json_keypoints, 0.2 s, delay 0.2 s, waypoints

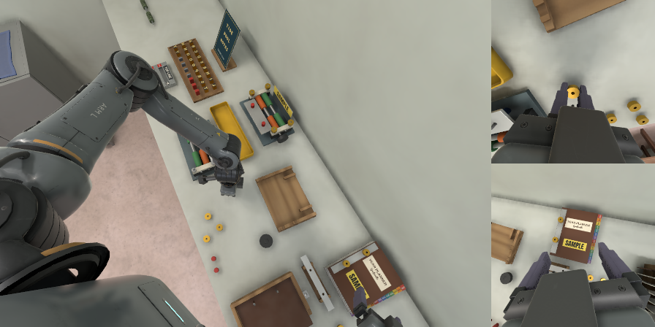R 330 -300 202, 57 0 -82, 0 -100 0, 94. L 342 234 29, 0 0 -100, -83 -56 0, 22. Base. Head 42 69. Camera 202 37 902, 27 24 -93, 66 -75 0
{"right": {"points": [261.7, -300.0, 300.1, 330.4, -243.2, 201.6, 330.4, -357.2, 201.8]}, "left": {"points": [342.8, 233.7, 149.0, 324.9, 222.2, 29.0, 359.7, 245.9, 28.9]}, "base": [0.0, 0.0, 0.000], "head": [0.725, 1.200]}

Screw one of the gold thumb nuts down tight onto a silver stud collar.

{"right": {"points": [261.6, -299.9, 299.3, 330.3, -243.1, 200.8, 330.3, -357.1, 201.0]}, "left": {"points": [358.2, 261.1, 229.0, 351.3, 254.2, 108.9, 365.1, 268.7, 109.0]}, "base": [-0.1, 0.1, -0.001]}
